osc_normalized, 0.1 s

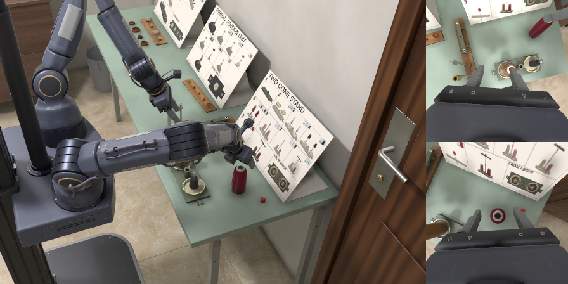R 602 -144 148, 42 25 -87, 51 -86 0, 74. L 451 91 212, 46 -15 -87, -30 -95 0, 59. Base. Camera 15 -1174 1302, 31 67 -67, 92 -39 4

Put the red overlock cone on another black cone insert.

[0.001, -0.001, -0.006, 0.000, 0.000, 0.000, -0.34, 0.002, 0.117, 0.072, -0.004, -0.006, -0.016, -0.07, 0.000, 0.000, 0.000]
